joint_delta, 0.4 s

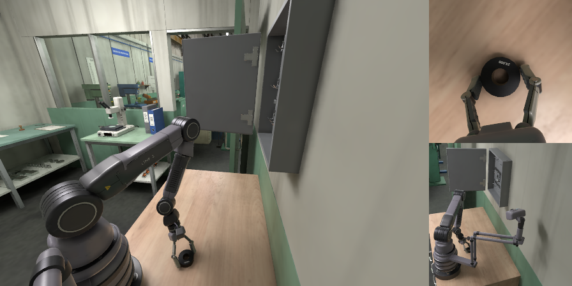R joints -9 68 142 -129 38 51, 235 -60 15, 3 -48 -88, -100 -8 1, 58. Camera 42 -431 607, 63 69 -35, 74 -67 0

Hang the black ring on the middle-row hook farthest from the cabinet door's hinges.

R489420518597514471490
